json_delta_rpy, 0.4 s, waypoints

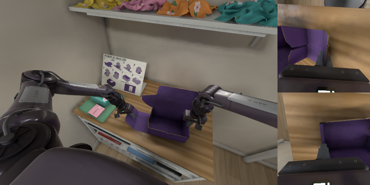R 517 -122 113, 0 -1 -100, -19 98 -1, 0. L 449 237 43, 9 -52 -85, -16 83 -53, 6. Base. Camera 125 35 725, 61 29 -74, 43 -90 0

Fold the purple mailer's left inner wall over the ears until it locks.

{"right": {"position": {"x": 0.2, "y": -0.4, "z": -5.5}, "rotation": {"roll": -0.3, "pitch": -0.2, "yaw": 0.0}}, "left": {"position": {"x": 0.8, "y": 2.1, "z": -1.7}, "rotation": {"roll": -0.2, "pitch": -0.4, "yaw": -0.2}, "grip": 0.01}, "base": {"forward": 0.1, "left": 0.0, "turn_left": 0.0}}
